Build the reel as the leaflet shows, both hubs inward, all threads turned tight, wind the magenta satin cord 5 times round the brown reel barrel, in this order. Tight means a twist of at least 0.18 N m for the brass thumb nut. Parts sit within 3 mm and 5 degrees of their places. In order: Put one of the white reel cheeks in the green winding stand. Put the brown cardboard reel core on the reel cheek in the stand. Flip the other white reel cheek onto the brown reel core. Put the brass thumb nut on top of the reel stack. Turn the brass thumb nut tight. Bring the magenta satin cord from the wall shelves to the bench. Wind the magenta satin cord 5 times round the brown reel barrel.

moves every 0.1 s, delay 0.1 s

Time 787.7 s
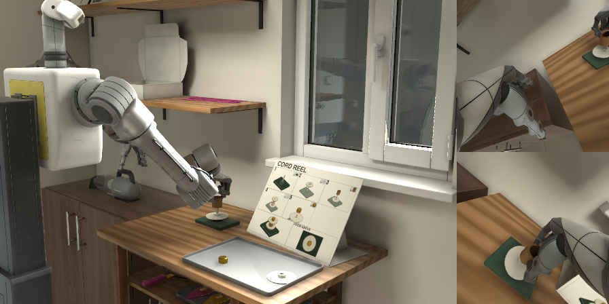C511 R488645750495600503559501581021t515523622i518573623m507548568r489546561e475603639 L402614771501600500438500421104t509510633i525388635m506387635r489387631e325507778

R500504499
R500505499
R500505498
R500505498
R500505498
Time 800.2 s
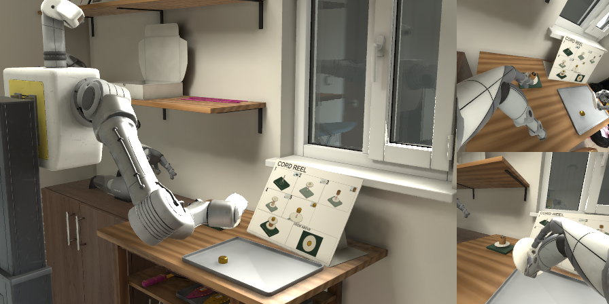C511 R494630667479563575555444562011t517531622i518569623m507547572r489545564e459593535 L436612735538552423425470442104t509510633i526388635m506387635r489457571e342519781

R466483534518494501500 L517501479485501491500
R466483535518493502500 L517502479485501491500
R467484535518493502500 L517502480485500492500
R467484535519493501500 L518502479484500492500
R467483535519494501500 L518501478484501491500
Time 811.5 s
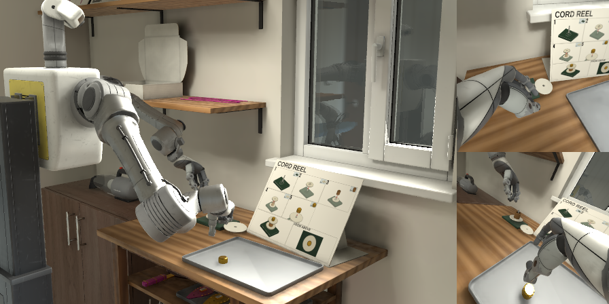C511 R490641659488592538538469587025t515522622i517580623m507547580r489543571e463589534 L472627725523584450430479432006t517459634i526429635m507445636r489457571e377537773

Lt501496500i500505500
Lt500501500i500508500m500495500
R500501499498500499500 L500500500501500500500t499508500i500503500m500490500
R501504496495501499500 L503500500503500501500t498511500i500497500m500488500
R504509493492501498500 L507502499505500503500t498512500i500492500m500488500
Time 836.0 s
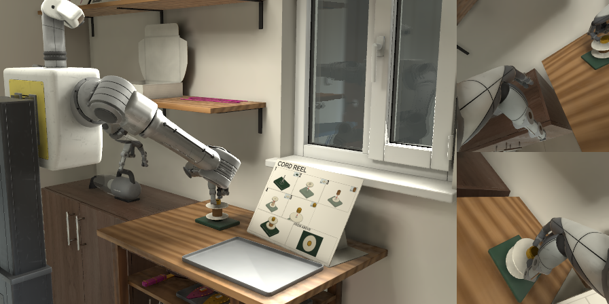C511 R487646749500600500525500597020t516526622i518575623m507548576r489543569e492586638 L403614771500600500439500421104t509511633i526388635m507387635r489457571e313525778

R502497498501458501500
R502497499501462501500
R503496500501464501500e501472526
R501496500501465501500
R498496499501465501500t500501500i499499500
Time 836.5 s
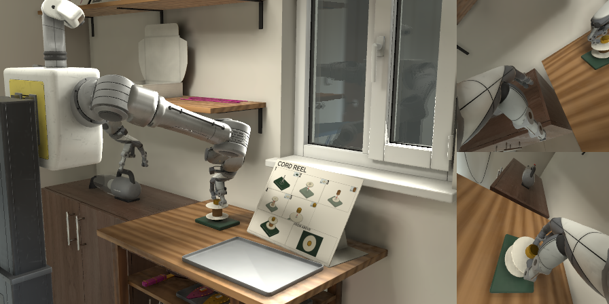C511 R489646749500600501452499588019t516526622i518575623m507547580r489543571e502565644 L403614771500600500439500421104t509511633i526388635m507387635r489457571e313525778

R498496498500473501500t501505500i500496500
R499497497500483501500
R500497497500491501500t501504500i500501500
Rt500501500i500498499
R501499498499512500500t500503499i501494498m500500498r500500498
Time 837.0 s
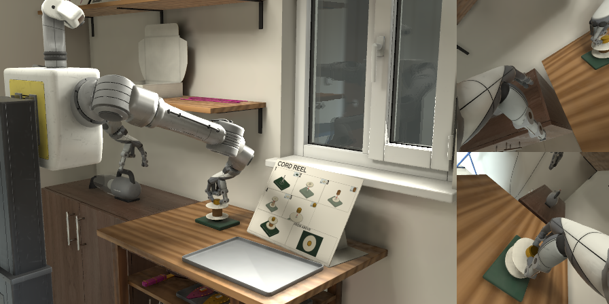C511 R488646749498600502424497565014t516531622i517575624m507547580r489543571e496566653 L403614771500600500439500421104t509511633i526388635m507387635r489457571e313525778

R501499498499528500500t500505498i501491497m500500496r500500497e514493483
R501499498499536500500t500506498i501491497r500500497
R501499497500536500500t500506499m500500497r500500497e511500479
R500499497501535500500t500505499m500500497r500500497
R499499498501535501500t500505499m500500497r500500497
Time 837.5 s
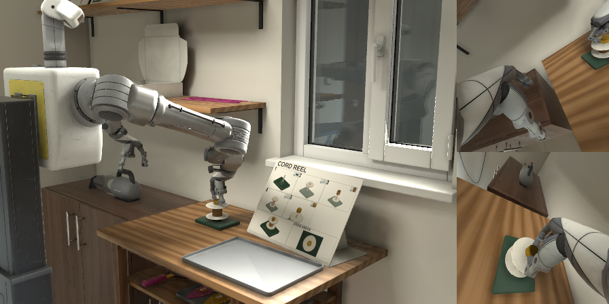C511 R488646749499600500467500594011t517533621i518573623m507547575r489543567e502563645 L403614771500600500439500421104t509511633i526388635m507387635r489457571e313525778

R499499498501541501500t500505499m500500497r500501497
R499499498501550500500t500505499m500500497r500501497
R500499499501555499500t500505498m500500497r500501497
R500499499500556499500t500505498m500500497
R500499499500556500500t500508498i501491498m500501497r500501498e462527528
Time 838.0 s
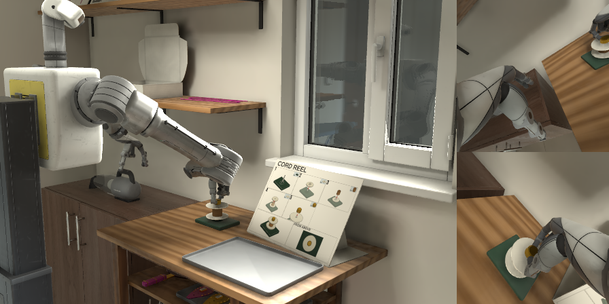C511 R488646749498600501559501581012t517531622i518572623m507547570r489545562e490588640 L403613770500600500439500421104t509511633i526388635m507387635r489457571e313525778

R501499499500556500500
R501498499499556499500
R501499499498556499500t501509498i501494498r500501499e453502550
R501499499498556499500
R501499499498556499500e454479556
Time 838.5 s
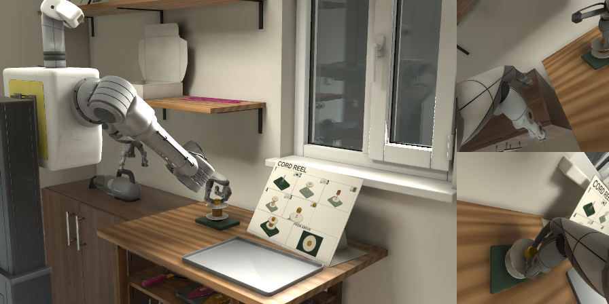C511 R488646749497600502600503501014t516529623i518569623m507548568r489546560e472594656 L403614771500600500439500421104t509511633i526388635m507387635r489457571e313525778

R500499498498540499500t501511497
R500498498499518499500
Rt501510497
Rt501510497
R500499498500500500500
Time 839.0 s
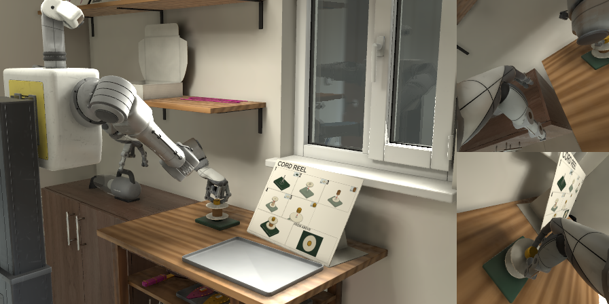C511 R488646749498600502590502456013t516529622i518570623m507548568r489546560e459588671 L403614771500600500439500421104t509511633i526388635m507387635r489457571e313526778

R500499498
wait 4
R500499498
hold
hold
R501498498500501500500t501506498i500497499
Rt500501500i500499500e501494505
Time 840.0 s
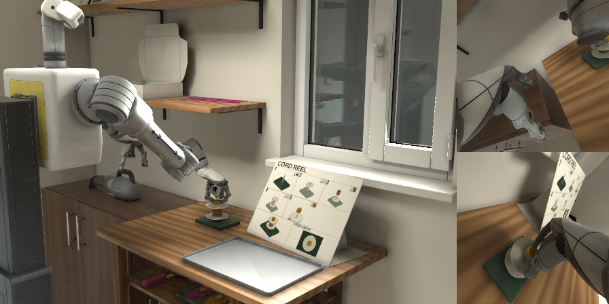C511 R488646749498600502590502456013t516530622i518570623m507548568r489546560e459588671 L403614771500600500439500421104t509511633i526388635m507387635r489457571e313526778

R502498498500496500500t500499500i500501500e509494500
R502498498500488500500e515500491
R501499498501471500500i500501500
R501499498501456500500t500500499i500502500
R501499497501449500500t500498500i500503500
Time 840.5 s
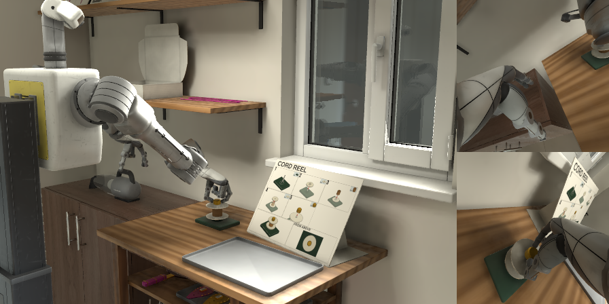C511 R488646749499600501599502485017t516527622i518572623m507548568r489546560e466590665 L403614771500600500439500421104t509511633i526388635m507387635r489457571e313526778

R500499498501448500500t500498500
R499499498502448500500
R499499499502448500500m500500501r500499501e539486464
R500499499502447501500i499501500m500499506r500498505
R500498498502447501500t500501500m500498508r500499506
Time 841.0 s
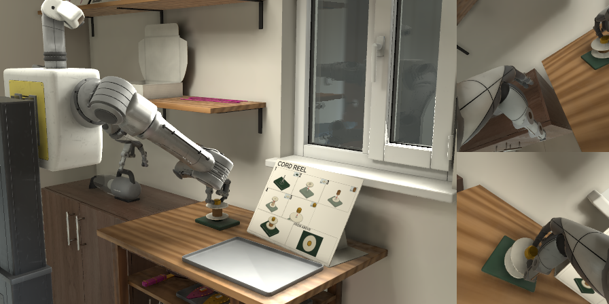C511 R488646749500600500569500572020t515525622i518574623m507548569r489546560e487589644 L403614771500600500439500421104t509511633i526388635m507387635r489457571e313526778

R500498498502447501500m500499508r500499506e531464486
R500498498501449501500i500501500m500500506r500499506
R501497498501456501500r500499505
R501497499502464502500
R501497499501468501500
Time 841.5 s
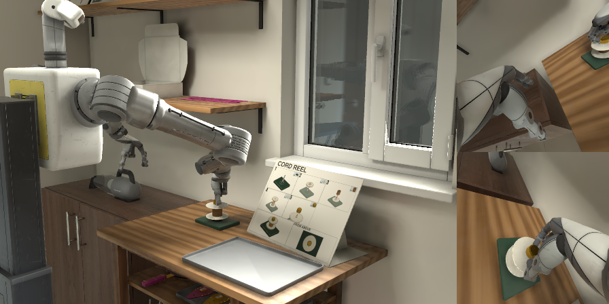C511 R488646749500600500487500599019t516526622i517576623m507547579r489543570e502570640 L403614771500600500439500421104t509511633i526388635m507387635r489457571e313525778

R502497499501470500500
R500496499501469500500e490501519
R499496499500468501500e482522516
R498498498500472501500t501503500i500501500m500500501
R497499498500480501500t501505500
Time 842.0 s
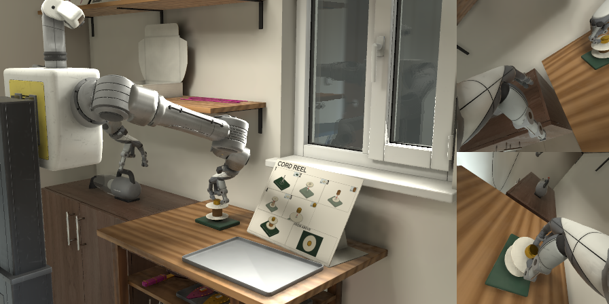C511 R489646749499600502432498573019t516526622i517577623m507547580r489543571e499564650 L403614771500600500439500421104t509511633i526388635m507387635r489457571e313526778

R498499498500488501500t501505500
R499499498500494501500t500501500i500499500
R500499498499504500500t500502499i500495499m500500499
R501499499499521499500t500501500i500499500m499500500
R501499498500533499500t500502500
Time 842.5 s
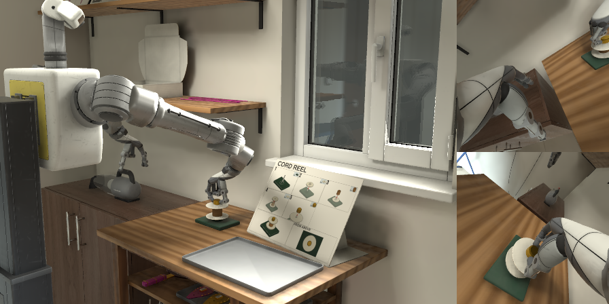C511 R488646749499600501429499570014t516531622i517575623m507547580r489543571e497565653 L403614771500600500439500421104t509511633i526388635m507387635r489457571e313525778

R500499497500536500500t500502500i500498500
R499498497501535501500t500505498i501493498m501500497r500500497e508505481
R497499498501534501500t500507498i501490497
R496500499501537501500t500506498m500500496r500500497
R498500499501545500500t500508499i501492498m500500497r500500497
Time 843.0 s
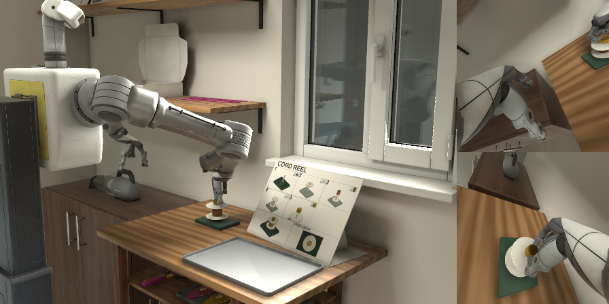C511 R489646749499600500486500599011t517533621i517574623m507547577r489544568e503566641 L403614771500600500439500421104t509511633i526388635m507387635r489457571e313525778

R499499499501552500500t500508498m500500497r500500497
R499499499500555500500t500509498m500500497r500500497
R499500500500556500500t501509498m500500497r500501497e462534523
R499500501500557499500
R500499500499556499500t501509498m500500497r500501497e457515542
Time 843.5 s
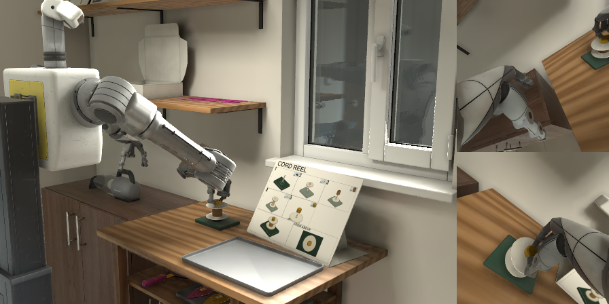C511 R488646749497600502581502559012t516531622i518572623m507547572r489544563e484591644 L403613770500600500439500421104t509511633i526388635m507387635r489457571e313525778

R501499500498556499500
R501499500498556499500
R501499500498556499500t501511497i500497499m500501498r500502499e451487555
R501499499498549499500e461476551
R501499498498529499500m500501499
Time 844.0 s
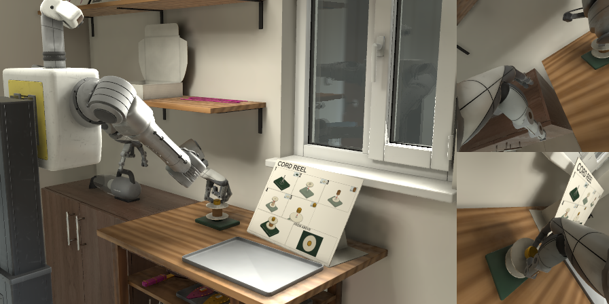C511 R488646749497600502596503471013t516530623i518571623m507548569r489546560e465592664 L403614771500600500439500421104t509511633i526388635m507387635r489457571e313526778

Rm500501499
Rt502511497
hold
R500499498500500500500
hold
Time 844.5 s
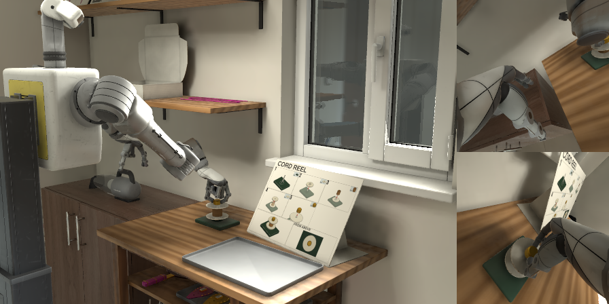C511 R487646749498600501590502456013t516531623i518572623m507549567r489547560e459588671 L403614771500600500439500421104t509511633i526388635m507387635r489457571e313526778

hold
hold
R500499498
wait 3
R502499498500501500500t502509497
R504499498t500504499i500498500e502494504
R504499498500497500500t500499500i500501500e509494499
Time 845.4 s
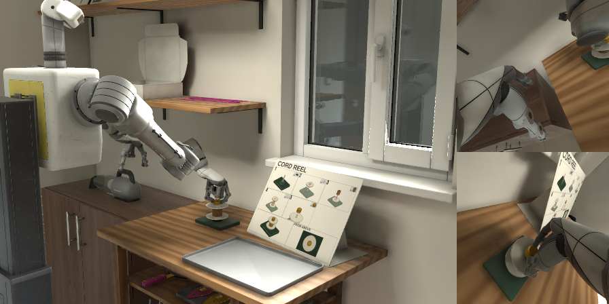C511 R487646749498600501590502456013t517532622i518572623m507549567r489547560e459587671 L403614771500600500439500421104t509511633i526388635m507387635r489457571e313526778

R503498498501488500500e516500490
R503499498501471500500
R502499498501456499500t500501500i500502500
R501499496501450500500t500500499i500503500
R501499496501448500500t500499499
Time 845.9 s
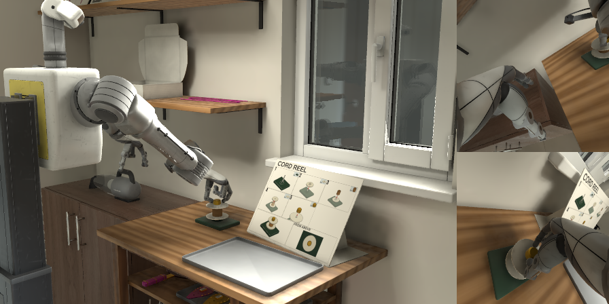C511 R488646750499600501600501503017t516528623i518574623m507549567r489547560e471590661 L403614771500600500439500421104t509511633i526388635m507387635r489457571e313525778

R500499497501447500500i500501500
R500500498501448500500i500499500e538486464
R500499499502448501500t500499500m500499502r500499502
R500498499502447501500m500499506r500498505e534472476
R499498498502447501500i500501500m500499506r500497507
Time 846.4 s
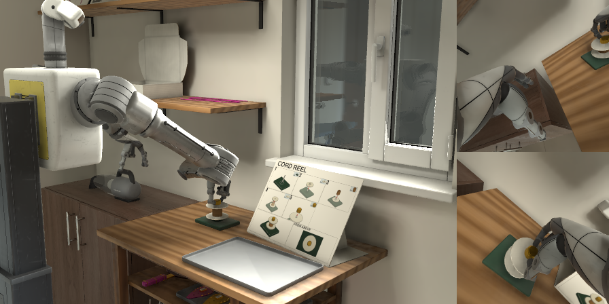C511 R488646749500600500554500584019t516526622i518575623m507548569r489546562e491585642 L403614771500600500439500421104t509511633i526388635m507387635r489457571e313525778

R500498498502449501500m500500507r500498507
R500498498502457501500m500500506r500499505
R502497498501466501500m500500505r500500503
R501497498501470501500r500500502
R502496499501471501500m500500502
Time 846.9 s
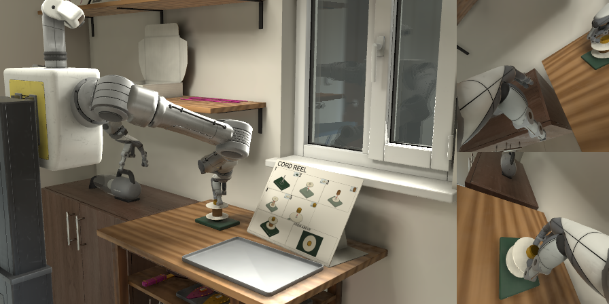C511 R488646749500600501477499597019t516526622i518576623m507547579r489543570e503565642 L403614771500600500439500421104t509511633i526388635m507387635r489457571e313525778

R501497500500471500500
R499496500500470500500e484519516
R497497498500471501500t500501500i499499500e481527515
R498499496500478501500t501505500i500496500
R499499498500485501500
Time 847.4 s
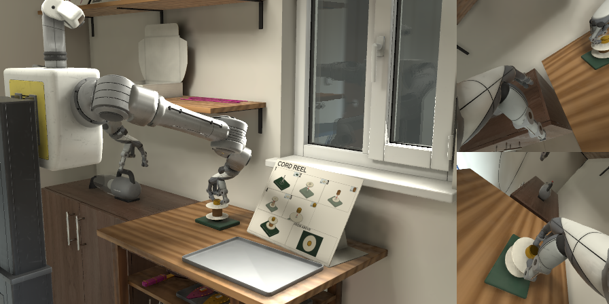C511 R489646749499600502431498573019t516527622i517576623m507547580r489543571e499563650 L403614771500600500439500421104t509511633i526388635m507387635r489457571e313525778

R499499498500491501500t501505500i500501500
R499499498500498500500t500501500i500498500
R501499498499514499500t500503499i501495499m500500498r500500498
R501499499499528499500t500506498i501491497m500500496r500500497e516478488
R500499499500534500500t500506498r500500497e517459496
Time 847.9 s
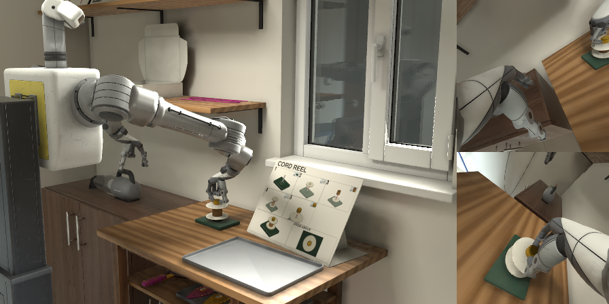C511 R488646749499600500434499575013t517532622i518574623m507547579r489543570e498564652 L403614771500600500439500421104t509511633i526388635m507387635r489457571e313525778

R501498498501531501500t500508498i501491497m500500497r500500497
R501498497501525501500t500508498i501492498m500500497r500500497e506475502
R499498497501522501500t500507498m500500497r500500497
R499498498501521501500t500507498m500500497r500500497
R499499498501523501500t500507498m500500497r500501497
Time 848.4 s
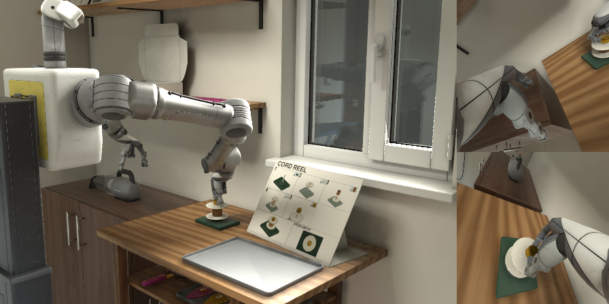C511 R488646749499600500478499598012t517532622i518573623m507547573r489543565e504550649 L403614771500600500439500421104t509511633i526388635m507387635r489457571e313525778

R499499498500533500500e492547481
R499499498500546500500t500507498m500500497r500501498e485550488
R500499499500554500500
R500499499500556500500t500507498m500501497r500501498
R501499499500555499500e467528526
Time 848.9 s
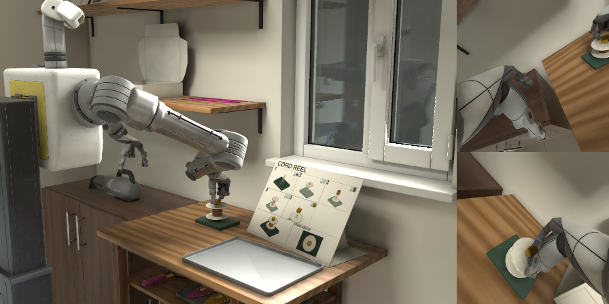C511 R488646749497600501561501579012t517531622i518572623m507548569r489545561e496578643 L403613771500600500439500421104t509511633i526388635m507387635r489457571e312525778

R501499499499556499500t500509498r499502499
R501498499498556499500e458515542
R500499499498555500500
R501498499498555500500
R501498499498554500500e448492551
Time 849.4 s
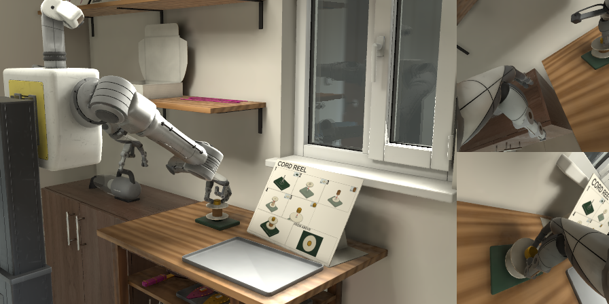C511 R488646749497600502600503499014t516529623i518570623m507549568r488547560e479585657 L403614771500600500439500421104t509511633i526388635m507387635r489457571e313526778

R500499499498537499500t501511497i500496499
R500499498498515499500t501511497
R501498498499503499500
hold
R500499498500500500500
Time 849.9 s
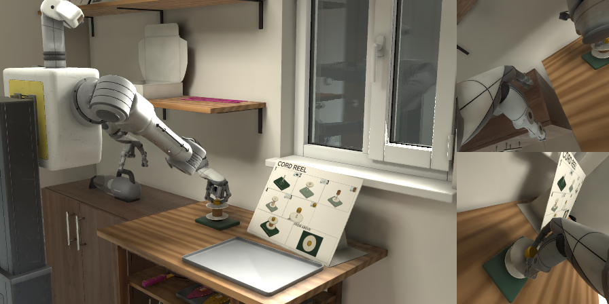C511 R488646749499600501590502456014t516530623i518570623m507549568r488547560e465584671 L403614771500600500439500421104t509511633i526388635m507387635r489457571e313526778

R500499498
hold
Rt502511496
R500499498500500500500
Rt502510497
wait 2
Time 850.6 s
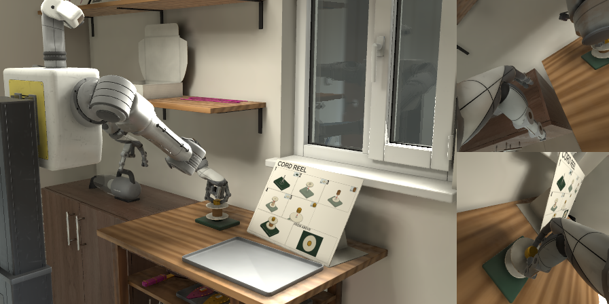C511 R488646749499600501590501456013t516530622i518570623m507549568r488547560e464584671 L403614771500600500439500421104t509511633i526388635m507387635r489457571e313525778

hold
R501499498500501501500t501506498i500497499
R502499498t500501500i500499500
R502499498500495500500t500499500i500501500
R501499499500487500500
R501499499501471500500i500502500
R501499498501456500500t500500499i500502500e539504465
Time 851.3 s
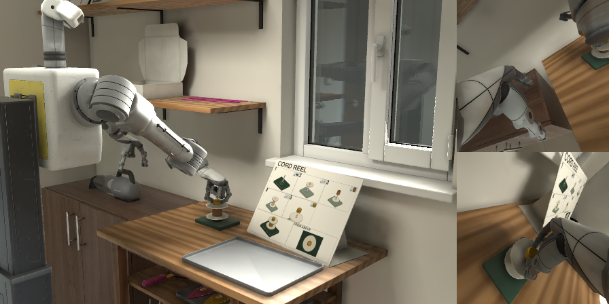C511 R488646749499600501593501462016t516527623i518571623m507549568r488547560e466584669 L403614771500600500439500421104t509511633i526388635m507387635r489457571e313525778

R500499497501448500500t500498500i500504500
R500499497501447500500e543492461
R499499498501447500500t500499500
R498499499501447501500i499500500e537481467
R498499499501447501500i499500500m500499505r500498505
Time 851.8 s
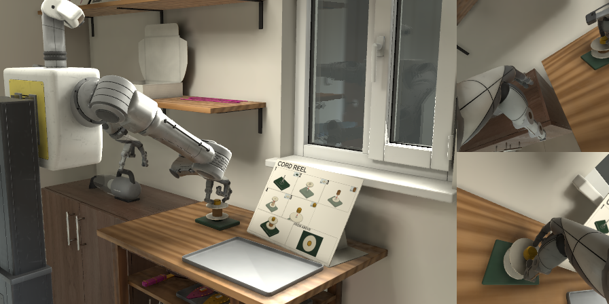C511 R489646749500600501587500549021t515525622i518575623m507549568r488547560e488583649 L404613770500600500439500421104t509511633i526388635m507387635r489457571e313525778

R499499499501447501500t500501500m500499506r501497507e529472479
R499499498501446501500m500500506r501497507
R499498498502449501500m500500507r500499505e521455502
R500497498502461501500r500500504
R501497499501473501500m500499504
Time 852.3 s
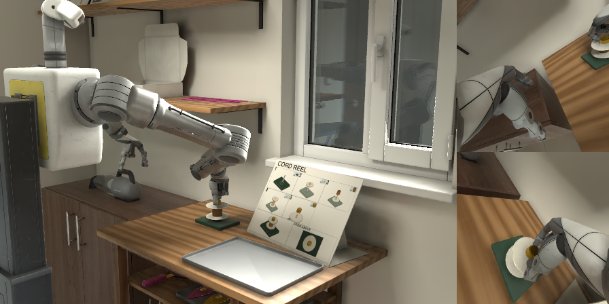C511 R488646749500600501502499600020t516526622i517575623m507547577r489544569e504562643 L403613771500600500439500421104t509511633i526388635m507387635r489457571e313525778

R500498499501478502500
R501497498501479501500m500500501e497461528
R502497499500480500500e493475524
R501497499500478499500e493504511
R497497499500475500500e491530499
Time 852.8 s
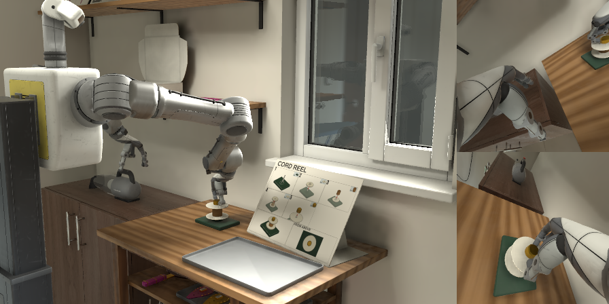C511 R489646749499600501462499593019t516526622i517575623m507547580r489544571e503549652 L403614771500600500439500421104t509511633i526388635m507387635r489457571e313525778

R497498497500474500500e488540500
R499498497500475500500t500502500i500499500e484534507
R499499498500480501500t501505500i501496500
R499499498500486501500t501505500i500500501
R499499498500491500500t500502500i500499500
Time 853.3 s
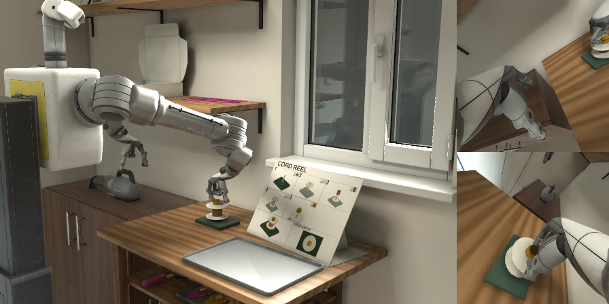C511 R488646749499600502429498570017t516528622i517575624m507547580r489544571e498562652 L403614770500600500439500421104t509511633i526388635m507387635r489457571e313525778

R500499498500497499500t500501499i500497498
R501499498499512499500t500504498i501493497m500500497r500500497
R501499499499527500500t500507498i501491497e514482489
R500498499500534500500t500506499m500500496r500500497e516461497
R501498498501530500500t500507499i501492498m500500497r500500497e510456506
